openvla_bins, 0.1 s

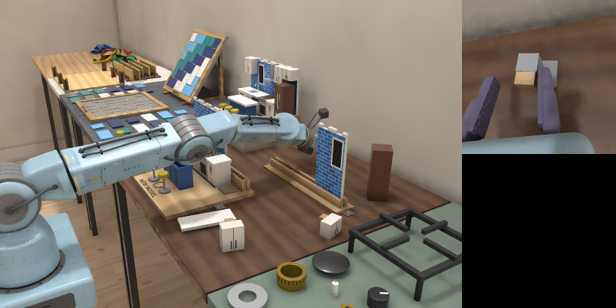R 298 -28 1380, 77 21 60, 53 32 -79, 44. Base. Camera 568, -2 -92 -38

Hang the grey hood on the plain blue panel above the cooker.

128 128 128 128 128 128 52 128 128 128
